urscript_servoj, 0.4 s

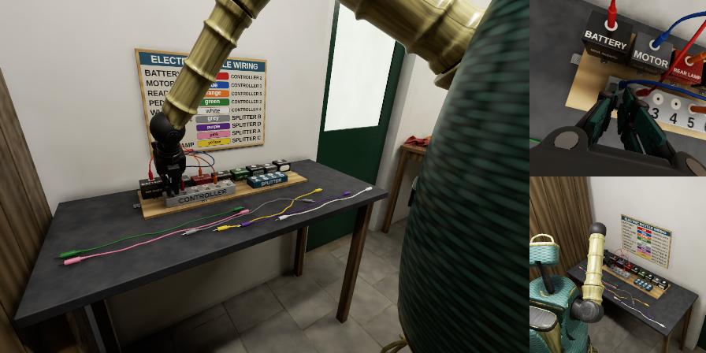R joints 127 -10 18 93 -64 -29 96, 849 -11 82, 39 -18 -90, -38 -93 2, 11. Torso joints 657. Base. Camera 194 379 408, 54 -75 -37, -80 -59 3
servoj([2.2194, -0.1751, 0.3204, 1.6306, -1.1252, -0.5016, 1.6782])
rq_move(230)
set_torso([0.657])
set_base([0.000, 0.000, 0.0000])

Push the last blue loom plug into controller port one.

servoj([2.1695, -0.0753, 0.4009, 1.5807, -1.0422, -0.5946, 1.5181])
rq_move(255)
set_base([0.000, 0.000, 0.0004])
